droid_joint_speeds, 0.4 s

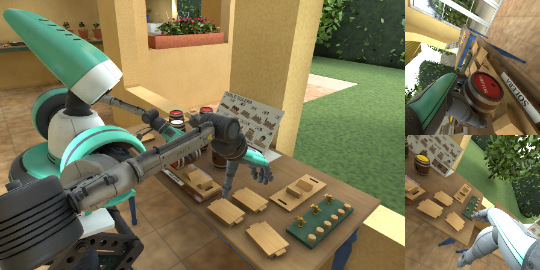R joints 73 137 -45 136 116 -57 9, 323 -403 307, 0 0 -100, 100 0 0, 96, tips 15 -12 123, 21 106 124, 4 106 125, -13 107 122, -28 104 102. L joints 97 64 -102 125 80 -25 -35, 474 73 120, 49 -14 -86, -1 99 -16, 89, tips 16 6 125, 21 -98 125, 4 -97 125, -13 -94 122, -27 -90 109. Torso joints 205. Base. Camera -100 -756 712, 57 69 -44, 78 -63 2

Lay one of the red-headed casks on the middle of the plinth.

[0.00, 0.00, 0.01, 0.00, 0.00, -0.01, 0.00, 0.00, 0.000, 0.000, 0.000, 0.000, 0.000, 0.000, 0.000, 0.000, 0.000, 0.000, 0.000, 0.000, 0.000, 0.000, 0.000, 0.00, 0.00, -0.03, -0.01, -0.02, 0.03, -0.01, 0.24, 0.000, 0.000, 0.000, 0.000, 0.000, 0.000, 0.000, 0.000, 0.000, 0.000, 0.000, 0.000, 0.000, 0.000, 0.000, -0.002, 0.000, 0.000, 0.000]
